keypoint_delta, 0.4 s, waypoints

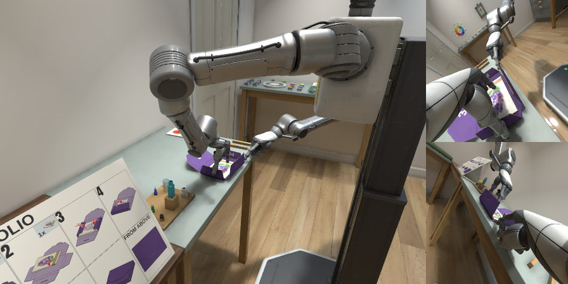R 203 602 1131, -35 93 -15, -86 -38 -35, 0, tips 27 86 102, 31 119 131, 5 43 70, -11 41 63. L 41 550 976, 1 100 2, -47 2 -88, 67, tips 9 7 134, 16 -106 136, 7 -47 80, -11 -43 71. Base. Camera 1398, 0 41 91, 100 -1 0

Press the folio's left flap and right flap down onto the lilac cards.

R452475526499500503499500504t500499501i500500500m500500499r500500500 L449483490537512566532467549t501499500i500500500m500500499r500500500 B500500500
